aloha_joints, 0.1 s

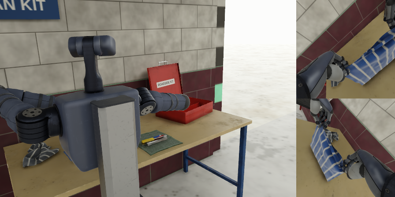R joints 37 73 -37 126 69 -53 13, 482 -241 204, 15 10 -98, 81 56 18, 0, tips 16 49 121, 23 59 126, 4 52 124, -12 50 121, -27 52 109. L joints 103 19 -109 122 44 -79 106, 482 -15 205, 18 -3 -98, -97 14 -19, 0, tips 18 -44 122, 23 -59 126, 4 -55 124, -12 -52 121, -27 -53 110. Torso joints 730. Base. Camera -813 329 697, 80 -54 -25, -56 -82 -4
[1.804, 0.324, -1.903, 2.130, 0.775, -1.380, 1.855, 0.00, 0.018, -0.044, 0.122, 0.023, -0.059, 0.126, 0.004, -0.055, 0.124, -0.012, -0.052, 0.121, -0.027, -0.053, 0.110, 0.639, 1.266, -0.638, 2.198, 1.212, -0.920, 0.230, 0.00, 0.016, 0.049, 0.121, 0.023, 0.059, 0.126, 0.004, 0.052, 0.124, -0.012, 0.050, 0.121, -0.027, 0.052, 0.109, 0.730, 0.000, 0.000, 0.000]

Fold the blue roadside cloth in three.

[1.776, 0.301, -1.929, 2.166, 0.756, -1.406, 1.912, 0.00, 0.019, -0.066, 0.111, 0.020, -0.041, 0.118, 0.005, -0.048, 0.121, -0.012, -0.051, 0.121, -0.027, -0.053, 0.110, 0.568, 1.322, -0.651, 2.253, 1.165, -0.868, 0.271, 0.00, 0.019, 0.068, 0.110, 0.020, 0.041, 0.119, 0.005, 0.047, 0.121, -0.013, 0.050, 0.121, -0.028, 0.053, 0.109, 0.730, 0.000, 0.000, 0.000]
